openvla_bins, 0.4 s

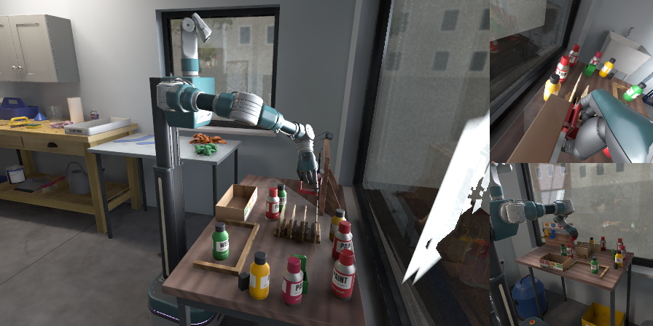R 278 93 1082, 27 94 22, -27 29 -92, 21, tips 15 22 124, 16 70 125, 7 45 63, -10 43 56, -22 41 51. Base. Camera 560, 2 -95 -31

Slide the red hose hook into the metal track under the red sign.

131 127 134 128 129 129 16 128 128 128 128 128 128 128 128 128 128 128 128 128 128 128 128 128 128
